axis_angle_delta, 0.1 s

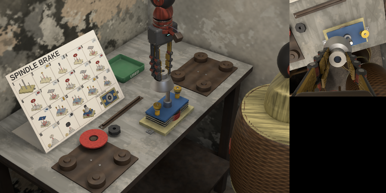R 463 -69 236, -1 0 -100, -63 -78 1, 38. Base. Camera 223 1225 1072, 19 -79 -58, -97 -22 -1

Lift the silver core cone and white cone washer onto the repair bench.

position: 1.4 4.2 -1.4; rotation: 0.00 -0.02 -1.00 24.5; gripper: 2.9
base: 0.0 0.0 0.0
